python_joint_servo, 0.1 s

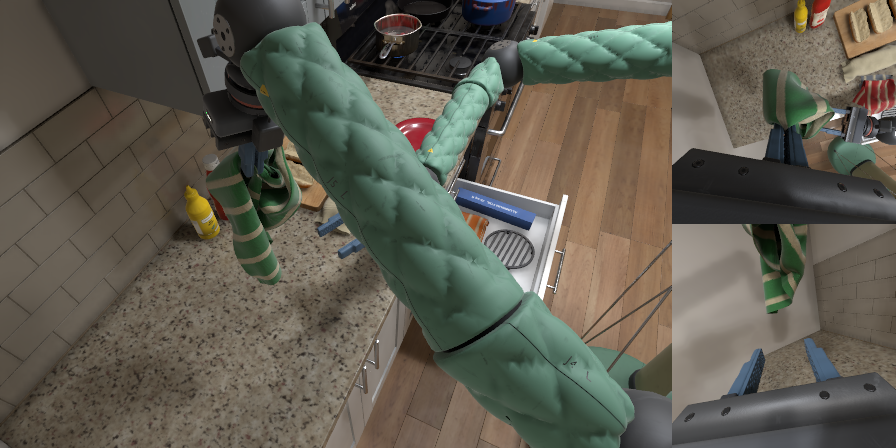R joints 63 37 -77 105 -19 -25 87, 889 29 729, 76 64 -1, 64 -76 0, 56. L joints 91 24 -64 75 74 -100 -9, 974 90 976, 29 -10 -95, -80 -58 -18, 4. Torso joints 867. Base. Camera 796 518 1366, 11 -64 -76, -99 -7 -8
right.servo_j([1.099, 0.654, -1.348, 1.840, -0.327, -0.439, 1.510])
right.gripper.move(0.056)
left.servo_j([1.596, 0.417, -1.111, 1.306, 1.298, -1.750, -0.148])
left.gripper.move(0.004)
torso.move(0.867)
base.move(0.000, 0.000, 0.000)

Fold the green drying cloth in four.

right.servo_j([1.102, 0.655, -1.350, 1.841, -0.323, -0.440, 1.509])
left.servo_j([1.615, 0.424, -1.140, 1.300, 1.320, -1.747, -0.298])
left.gripper.move(0.001)
torso.move(0.865)
